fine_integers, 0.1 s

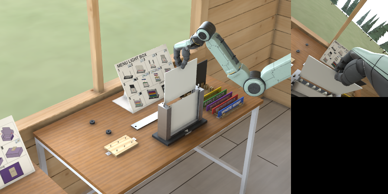R 536 -501 393, -1 -7 -100, 20 -98 7, 0, tips 20 46 148, 31 62 150, 9 64 150, -14 52 68. Base. Camera 1550 1085 1344, -39 -76 -52, -89 46 -1
53598,-50056,39259,30534,3134,-331,0,1969,4588,14822,3109,6182,14971,863,6385,15004,-1387,5200,6768,0,0,0

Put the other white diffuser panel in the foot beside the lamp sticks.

53655,-49989,38692,30528,3145,-324,0,2166,6223,14257,2854,5259,14596,758,5719,14649,-1385,5209,6771,-3,0,-2
